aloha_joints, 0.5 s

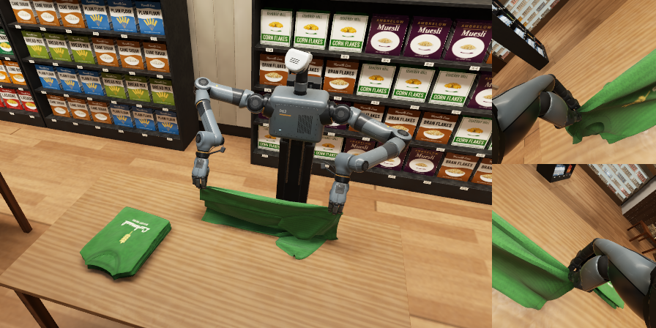R joints 33 105 -49 128 65 -45 52, 514 -361 224, -10 0 -100, 100 -1 -10, 0, tips 18 45 120, 25 60 125, 6 58 126, -13 50 121. L joints 31 77 -27 113 -116 71 -141, 521 239 227, -10 0 -99, -99 1 10, 0, tips 16 -35 124, 24 -51 125, 6 -53 126, -13 -48 121. Torso joints 717. Base. Camera 1628 168 1253, -77 -22 -60, -28 96 0
[0.540, 1.344, -0.474, 1.977, -2.031, 1.241, -2.452, 0.00, 0.016, -0.035, 0.124, 0.024, -0.051, 0.125, 0.006, -0.053, 0.126, -0.013, -0.048, 0.121, 0.568, 1.833, -0.855, 2.236, 1.141, -0.781, 0.915, 0.00, 0.018, 0.045, 0.120, 0.025, 0.060, 0.125, 0.006, 0.058, 0.126, -0.013, 0.050, 0.121, 0.717, 0.000, 0.000, 0.000]

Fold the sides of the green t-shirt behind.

[0.586, 1.240, -0.551, 1.852, -2.095, 1.223, -2.499, 0.00, 0.022, -0.077, 0.102, 0.022, -0.026, 0.112, 0.006, -0.039, 0.117, -0.013, -0.048, 0.121, 0.617, 1.669, -0.917, 2.109, 1.088, -0.835, 0.878, 0.00, 0.022, 0.072, 0.105, 0.023, 0.035, 0.114, 0.006, 0.045, 0.119, -0.013, 0.050, 0.121, 0.714, 0.000, 0.000, 0.000]
